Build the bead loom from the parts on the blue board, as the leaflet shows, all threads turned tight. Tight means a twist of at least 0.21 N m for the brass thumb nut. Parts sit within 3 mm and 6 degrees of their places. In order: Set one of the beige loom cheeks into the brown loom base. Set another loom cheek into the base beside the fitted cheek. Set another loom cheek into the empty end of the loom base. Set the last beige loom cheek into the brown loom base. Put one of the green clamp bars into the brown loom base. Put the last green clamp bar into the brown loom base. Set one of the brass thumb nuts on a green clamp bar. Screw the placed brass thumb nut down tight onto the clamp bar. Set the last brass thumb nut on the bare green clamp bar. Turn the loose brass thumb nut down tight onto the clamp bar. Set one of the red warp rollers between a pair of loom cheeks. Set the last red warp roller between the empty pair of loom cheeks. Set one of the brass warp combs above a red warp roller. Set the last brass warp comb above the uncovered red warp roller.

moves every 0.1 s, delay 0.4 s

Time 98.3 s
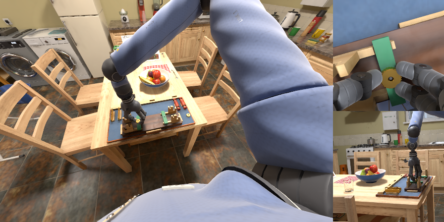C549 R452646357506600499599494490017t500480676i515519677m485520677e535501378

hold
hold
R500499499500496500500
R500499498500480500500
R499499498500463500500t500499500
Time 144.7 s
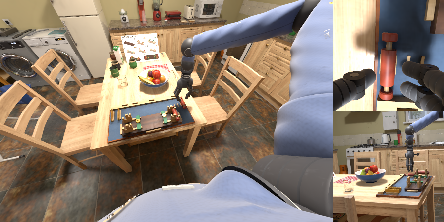C549 R531645409500600500403500476035t500471676i515528678m485528678e620515365

R499521500
R499518499
R500512498e501515503
R500506498e505515501
R500503499e506514500
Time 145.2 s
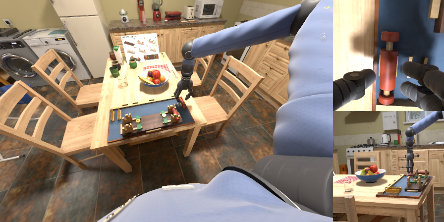C549 R531650410499600500403500476035t500471676i515528678m485528678e620518366

Re504509500
hold
hold
Rt500504500i500495500m500496500
R499498499m500495500
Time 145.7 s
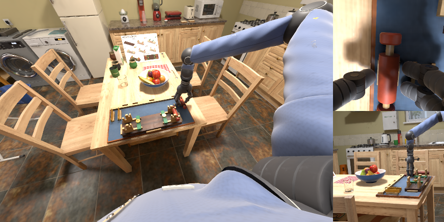C549 R531657410499600501403499475035t500471676i515528678m485528678e621525368

Rt500504500i500494500m500495500
Rt500504500i500494500m500495500
Rt500501500i500494500m500495500
Ri500499499m500499500
Rt500505498i500496498m500497499
